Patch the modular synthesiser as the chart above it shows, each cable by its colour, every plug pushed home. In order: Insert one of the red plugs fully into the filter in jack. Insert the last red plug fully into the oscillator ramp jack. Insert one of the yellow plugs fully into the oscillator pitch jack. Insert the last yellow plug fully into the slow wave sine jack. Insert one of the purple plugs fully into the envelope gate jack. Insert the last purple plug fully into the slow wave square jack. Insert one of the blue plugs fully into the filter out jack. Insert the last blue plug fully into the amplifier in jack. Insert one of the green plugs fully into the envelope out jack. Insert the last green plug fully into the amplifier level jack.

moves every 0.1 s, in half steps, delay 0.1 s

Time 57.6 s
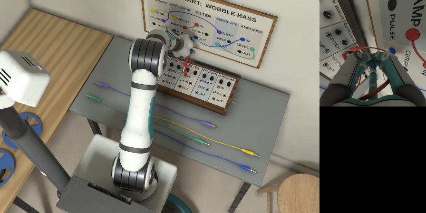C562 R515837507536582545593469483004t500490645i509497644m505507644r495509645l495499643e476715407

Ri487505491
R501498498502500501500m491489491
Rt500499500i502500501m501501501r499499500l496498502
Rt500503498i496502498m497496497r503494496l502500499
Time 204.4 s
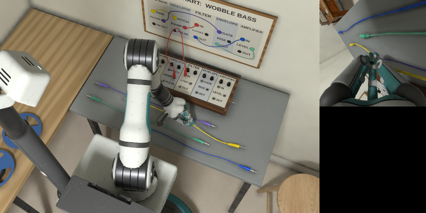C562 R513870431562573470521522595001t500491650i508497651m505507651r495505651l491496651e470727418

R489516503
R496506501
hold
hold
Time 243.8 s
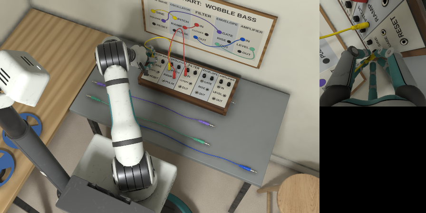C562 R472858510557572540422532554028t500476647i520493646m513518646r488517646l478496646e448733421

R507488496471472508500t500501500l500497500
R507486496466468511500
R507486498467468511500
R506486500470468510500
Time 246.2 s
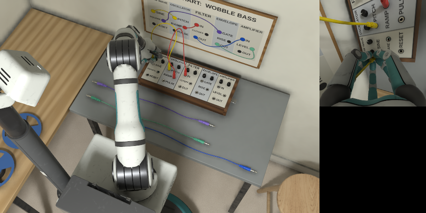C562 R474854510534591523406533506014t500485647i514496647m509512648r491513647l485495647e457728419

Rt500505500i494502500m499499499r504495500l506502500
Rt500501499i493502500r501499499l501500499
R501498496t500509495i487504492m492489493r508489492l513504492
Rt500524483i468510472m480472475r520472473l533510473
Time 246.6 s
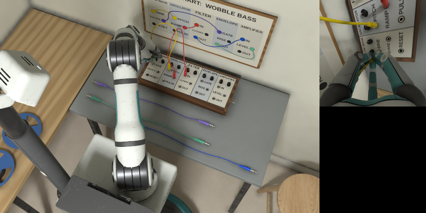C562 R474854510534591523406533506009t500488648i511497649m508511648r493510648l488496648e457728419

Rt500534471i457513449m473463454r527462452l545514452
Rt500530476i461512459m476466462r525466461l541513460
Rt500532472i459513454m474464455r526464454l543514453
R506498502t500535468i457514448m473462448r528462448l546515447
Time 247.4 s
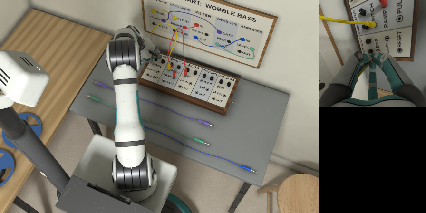C562 R473855509533592522405532506004t500491646i508497646m506509646r494508646l489497647e457729419

R506514500
R506518500497500497500
R506522500496500499500
R508526500496500499500
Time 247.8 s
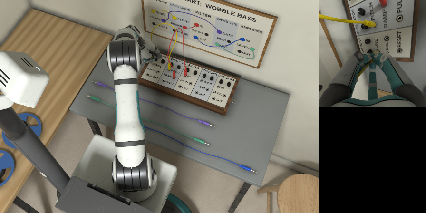C562 R473856510532592520405532505004t500490646i508497646m506508646r494508646l489497647e457730420

R509528498496500499500
R506532500
R506534500
R506528500499500498500
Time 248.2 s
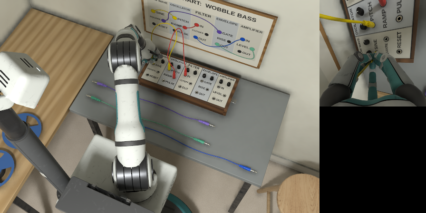C562 R473858510531593518405531504004t500490646i508497646m506508646r494508646l489496647e457733421

R506528500
R506532500
hold
R506530500
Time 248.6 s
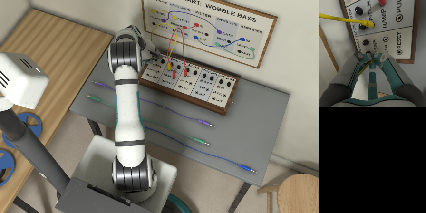C562 R473859509532593518405531504004t500490646i508496646m506508646r494507646l489496647e457733422

R506526500
R506522500
R506516500
hold
R506516500
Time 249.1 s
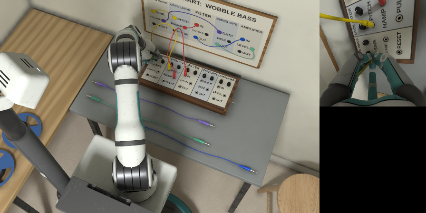C562 R473859510532593517405531504004t500490646i508497646m506508646r494508646l489496647e457733422

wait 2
R503506497t500525481i468511470m480472471r521472471l534511470
R501498496500500500500t500505497i493502496m496494496r504494496l507502496
R499498496t500499500i500499500m501500500r500499500l500499500
R499498496i500499500m501501500r499500500
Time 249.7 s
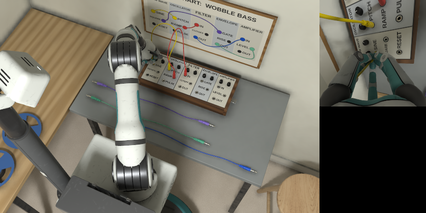C562 R473859510531593517405531504005t500489646i509497647m506508646r494508646l489496647e457732421

R499496496t500500499i500500499r500500499l500500499
R499494496t500500499i500500499m501501500r500500499l500500499
R498486493t500497499i502499499m502504500r498503499l497500499
R492474491t500493499i509498499m504506500r496507499l494498499
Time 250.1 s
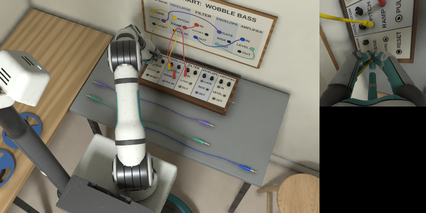C562 R473858509532593517405531504009t500486647i511496647m507509646r492510647l486495648e457732421

R483462487t500488499i511497499m506509500r494509500l490497498
R477456481500498500500t500487500i513497500m507510500r493510501l488496499
R472462467493482496500i511497501m507509501r494509501l490497500
R471474450484466489500l494498501
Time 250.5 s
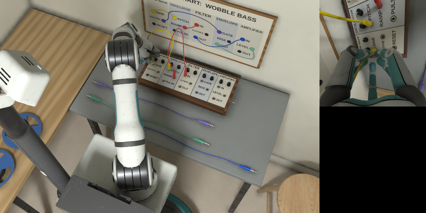C562 R470851507532593518405532504029t500475646i520493646m512517646r487517646l478493646e455726418

R481480436477458485500
R496480428474456484500
R523484423469458485500
R542488423467458484500
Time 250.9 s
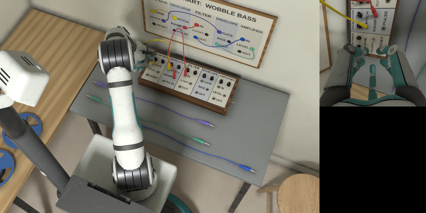C562 R466846494536592513412539472041t500471646i527491647m517523647r483523647l472491646e452718411

R556492425467458484500
R562494425465460485500
R566494426462462487500
R569494429462462489500
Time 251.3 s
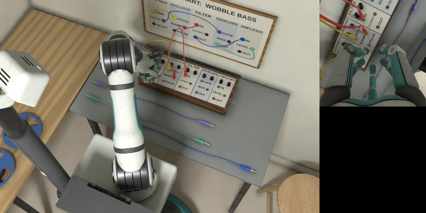C562 R477845478544590503431536437042t500471646i527491647m517523647r483523647l472491647e455713407

R572496427461462491500
R574498428461462491500
R575498429459464492500
R575500429458466494500
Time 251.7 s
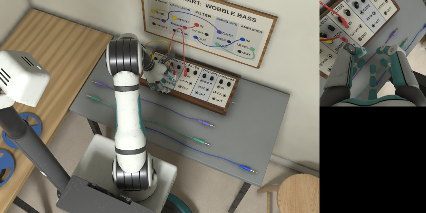C562 R492844463551586491455518412042t500471646i527491647m517523647r483523647l472491647e461710404

R577502429457466498500
R577506429454468499500
R577512429454470501500
R576518433455470505500
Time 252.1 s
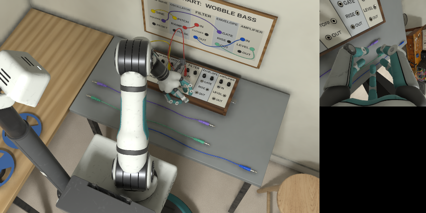C562 R509844447557579478479487403042t500471646i527491647m517523647r483523647l472491647e467710403

R572532440454472507500
R565542448454474507500
R551546461462478508500
R539540474471484506500
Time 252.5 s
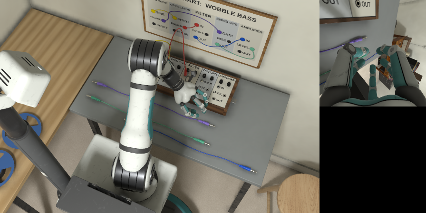C562 R525851434559572463501454411042t500471646i527491647m517523647r483523647l472491647e476716408

R524526484482490505500
R511512491491494502500
R504504495
R501502496500500500500
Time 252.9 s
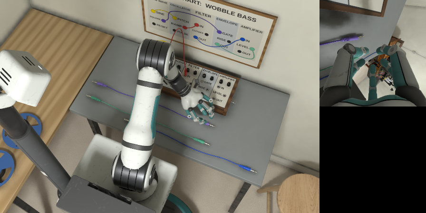C562 R531857430559568457510441420042t500471646i527491647m517523647r483523647l472491647e481723412

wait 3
R501498498
hold
R500498500
hold
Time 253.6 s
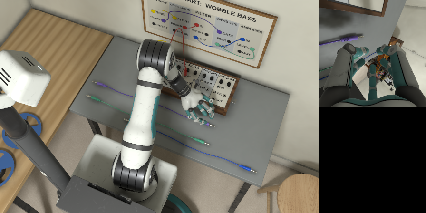C562 R531857430560568457510441420042t500471646i527491647m517523647r483523647l472491647e481723413

hold
hold
R503516503
R508538509501500502500
R509560511
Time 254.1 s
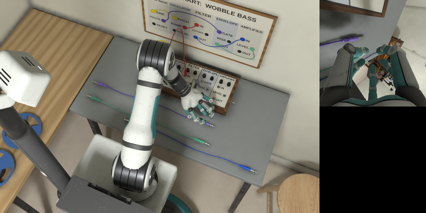C562 R531858431560568457510441420042t500471646i527491647m517523647r483523647l472491647e481724414

R507570511
R503562505
R500546500
R501530498
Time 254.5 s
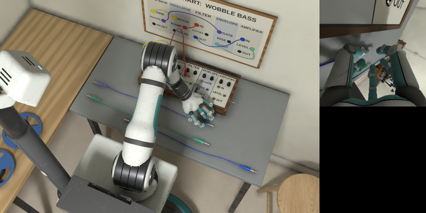C562 R532872433559569457511441420042t500471646i527491647m517523647r483523647l472491647e483736420

R501516498
hold
R501502496t500499501
Rl499499501
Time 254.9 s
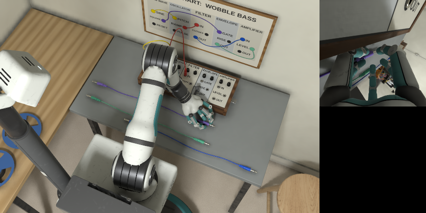C562 R532877434559569458511442420041t500473646i527491647m517523647r483523647l473492646e484739421

hold
Rt500499501i498501500m498498500r501498500l500499501
R501506496t500503501i494502500m496495500r503496500l504500501
R501512496t500506501i491503500m494492500r505493500l507501501
R501512496t500508501i489503500m494491500r506491500l509501501
R502510494t500508501i489504499m493490499r507490499l509501500
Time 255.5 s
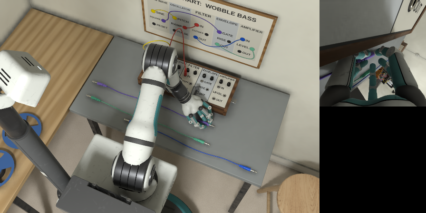C562 R532878434559569458511442420028t500480645i521493647m513518647r486519647l479496646e484740422

R502510494t500509501i494502499m496494499r507491499l510500500
Rt500503501i494502499m496495499r504495500l507497500
Rt500504501i496501500r503496500l508496500
Rt500506497i490503495m494492495r505492495l514496494
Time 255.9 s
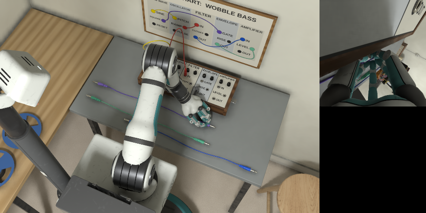C562 R532879434559569458511442419010t500487647i513496647m508510647r493511647l482502648e484741422

Rt500513492i481506488m488484488r511484488l524499487
Rt500517489i477508484m486480484r513481484l530500482
Rt500513492i483506489m489485489r510486489l525498487
R502500492t500514492i483507489m489486489r511485488l525498486
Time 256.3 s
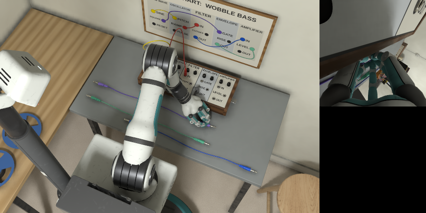C562 R532879434559569458511442420003t500489646i508496645m505506645r495508645l483504647e484741422

R502492492i483507488m489485488l526498486
R502482494t500516490i481507486m488484486r512484486l527499484
R501466496
R501454496t500515491i483507488m489485488r511485488l526499486
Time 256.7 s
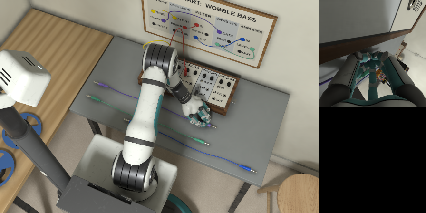C562 R532877433559569458511441420003t500488646i508496645m505506645r495507645l483503647e484740422

R501446498500502500500
R501444498m489486489r510486489l525498487
R501452498t500514492i484507489l524498487
R501466496i485507490m490487490r510487490
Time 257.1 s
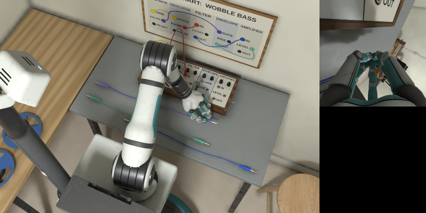C562 R532865433559569457510442419003t500488647i508496645m505506645r495507645l483503647e483731417

R501482496t500513492m490488490r509488490l523498487
Rt500513493i486506491m491488491r509489491l522497489
Rt500512493i487506491m491489491r508489492l521497489
Rr508490492
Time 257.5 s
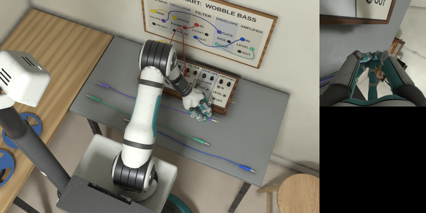C562 R532862433558569457510441420003t500488647i508495646m505506646r495507645l483503648e482727415

Ri488506492m492490492r507490493l520497490
R502494499504500501500t500511494r507491493l519497491
R501486502514502502500i489506493m492491493
R500474506527504502500
R500462508541506504500
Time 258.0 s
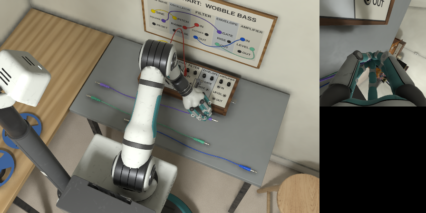C562 R532861434558571460510445417004t500487647i508495646m506506646r495507645l483503648e482725414

R502458515548510506500i489505493m493491493r506492494l518496491
R502460521552512509500t500510494i490505493m493492493
R502466528551514511500
R500472534550514513500
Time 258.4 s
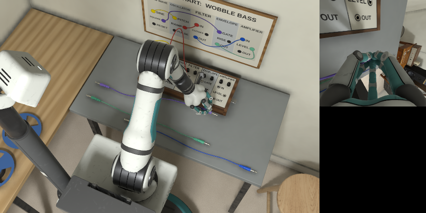C562 R532854438553583482506476403004t500487647i509495646m506506646r495507645l483503648e482712402

R501478538547514516500t500512494i488506493m492490493r507491493l520497491
R501482540547516518500t500513493i486506491m491489491r508489491l522498489
R502484542546516522500t500514492i485507490m490488490r509489491l522498488
R501486544545516524500t500513493i486506491m491489491l522497489
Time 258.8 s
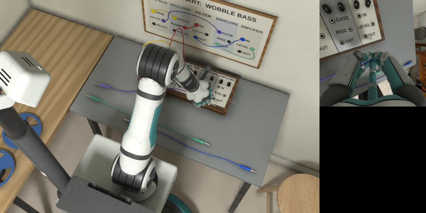C562 R532849448543590509495512401004t500487647i508495646m506506645r495507645l483503648e483705394

R503488545542518527500t500512493i488506491m492490492r507490492l520497490
R503490545541518531500i489506492r507491493l519497491
R505490539536514527500t500511494i489505493m492491493
R503492526523508519500
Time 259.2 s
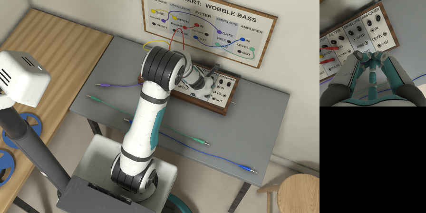C562 R532847459527590533477539411004t500487647i508495646m506506645r495507645l483503648e487704390

R499496516512504514500
R500498513509504513500r506492494l518497491
R500496513509504513500i489505493m493491493
R500496513511504514500
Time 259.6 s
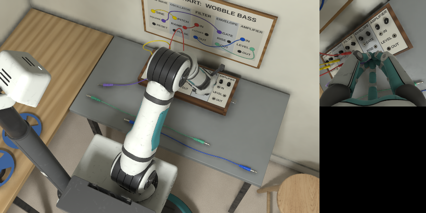C562 R532846464519588544467547418004t500487647i509495646m506506645r495507645l483503648e490705390

R502496515512506514500
R504498528520508525500
R504500543527510537500
R505510545526510545500
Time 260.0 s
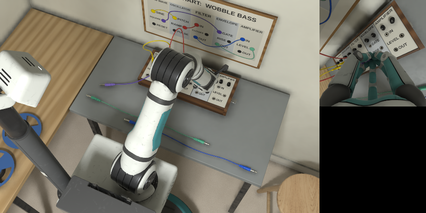C562 R532846469510585552457551425004t500487647i509495646m506506645r495507645l483503648e493707390

R505516541522510546500
R504522530515508540500
R503520520512506531500
R501514511509502519500
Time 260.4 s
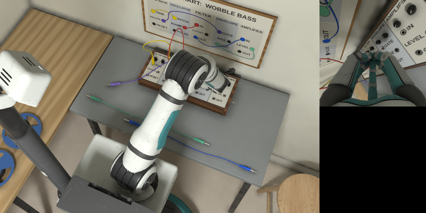C562 R532849479488576564436544437004t500487647i509495646m506506645r495507645l483503648e503716395

R501506504505502510500i490505493m493492494l518496492
R500502500
hold
hold
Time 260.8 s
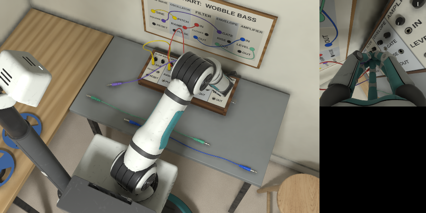C562 R532852481482571568431540440004t500487647i509495646m506506646r495507645l483503648e507720396

hold
R501502498
R501506498
R501508498
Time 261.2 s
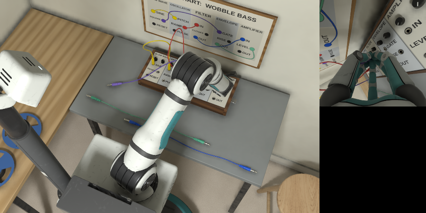C562 R532852481482572568431540440004t500487647i509495646m506506646r495507645l483503648e507721396

R501510496
R501510496
R501508496
R501508498
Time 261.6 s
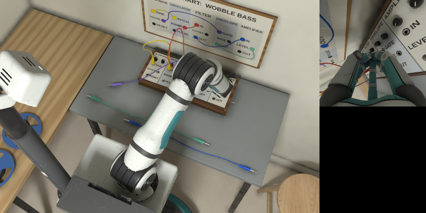C562 R532855480482572568431540440004t500487647i509495646m506506646r495507645l483503648e508722397

R498510499
R496510499
R498508499500498500500
R501506498
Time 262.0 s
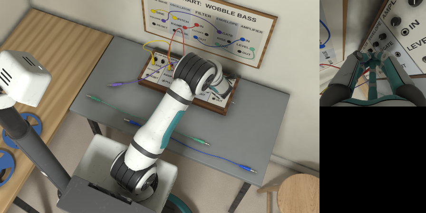C562 R532857480482572568431540439004t500487647i509495646m506506646r495507645l483503648e508724398

R501506498
R501506498
R499508498
R499510498
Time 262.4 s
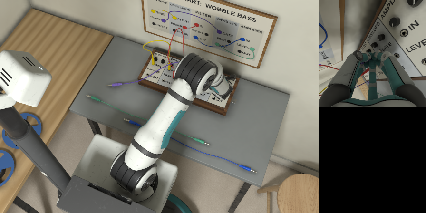C562 R532859481482572567432540439004t500487647i509495646m506506646r495507645l483503648e509725399

R499512498t501510494i491505494r506493494l517496492
R501512498t501511494i489505494r506492494l518497492
R501498498t501511493i489505493m492491493
Rt501512494r507492494
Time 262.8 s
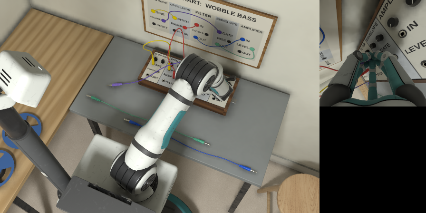C562 R532860480482571568432540439004t500487647i509495646m506506646r495507645l483503648e510727400

R498492499t501512494
Rt501512494l518497491
Rt501512493
hold
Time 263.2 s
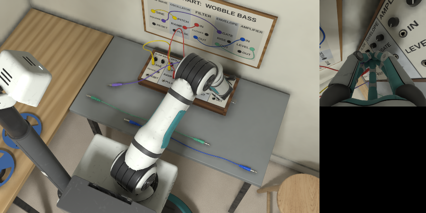C562 R532860481482572567432540439004t500488647i509495646m506506646r495507645l483503648e510726399

Rt501508495i492504495m494493495r505494495l512500494
Rt500502499i498501499m498498499r501498499l504499499
R498496499t500499500i501500500m500501500r499500500l500499500
R498496501l500499500
Rt500499499i500500499m500500499r500501499l500499499
R497498503i500500499m500500499r500501499l500499499
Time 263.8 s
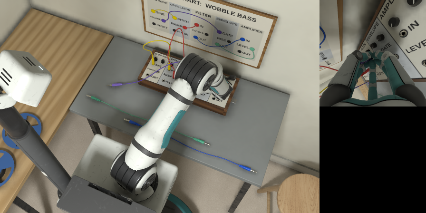C562 R532860481482572567432540439007t500486648i511495647m507508647r494508646l481504648e509726399

R496498505498498499500t500497499i502499499m501502499r498502499l498498499
R497492503488488490500t500493500i506499500m504506500r496506501l496495500
R495488503477480479500t500490499i510498500m506509500r493509501l495492499
R495486503472476475500t500491500i510498501m506509501r493510502l497492500
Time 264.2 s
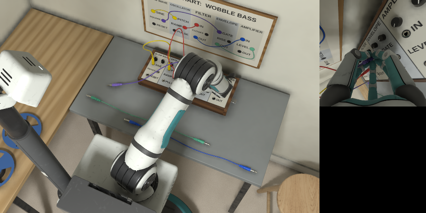C562 R532859482481574564435540435013t500482647i513494646m509510646r492511645l479502647e508725400

R495486503472476475500t500496500r495506501
R499486502475478478500m502504501l500497500
R500488500480480482500t500501500
R500490500488488486500t500501500l500499499
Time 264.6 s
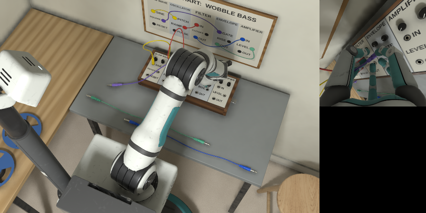C562 R531857482486588546455535418032t500475647i522492647m514518647r486519647l477494647e502722401

R501496498493494494500
R499498498498498499500l500499500
hold
hold
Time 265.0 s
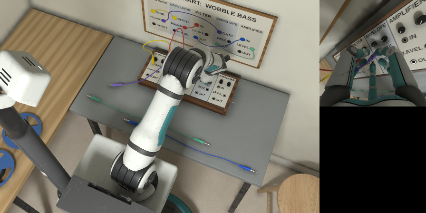C562 R531856483489591540462533414032t500476647i523492647m514519647r486519647l477493646e500721402

hold
Rt500502500i498501500m498498500r502498500l502500500
Rt500505500i495502500m497496500r503496500l505501500
Rt500505500m497496500r503496500
Rt500505500i495502500m497495500r503496500l505502500
Rt500505500i495502500m497495500r503496500l505502500
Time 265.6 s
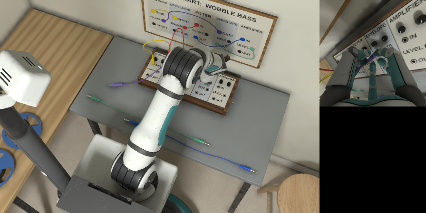C562 R531856483489591540462533414025t500480647i519493647m512516647r488517647l480493647e500721402

Rt500505500i495502500m496495500r503496500l505502500
Rt500505500i494502500m496495500r503495500l506502500
Rt500501500i494502500m496495500r504495500l506502500
Ri494502499m496495499r504495499l506502499
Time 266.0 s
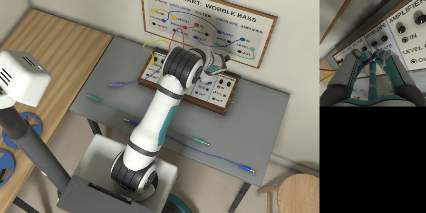C562 R531856483489591540462533414014t500485647i514495647m508511647r491512647l486495647e500721402

Ri494502499m497496499r504495499l502500499
Ri498501499m499499499r505494501
Rr505494502
Rt500510495i485506491m491488491r510486493l515505492
